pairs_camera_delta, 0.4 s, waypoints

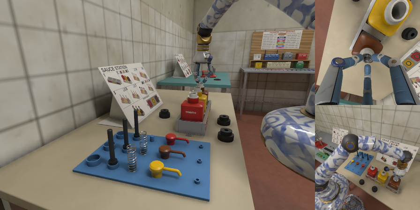R 229 -134 912, -1 95 31, -94 -11 32, 24, tips 0 -21 146, 17 9 146, -17 10 147. Base. Camera 314, -2 -96 -29

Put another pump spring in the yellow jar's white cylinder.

position x=-9 y=-16 z=-20 grip=+12 thumb thumb_x=+0 thumb_y=-6 thumb_z=+0 index index_x=+5 index_y=+3 index_z=+0 middle middle_x=-5 middle_y=+3 middle_z=+0 | base forward=+0 left=+0 turn_left=+0.0
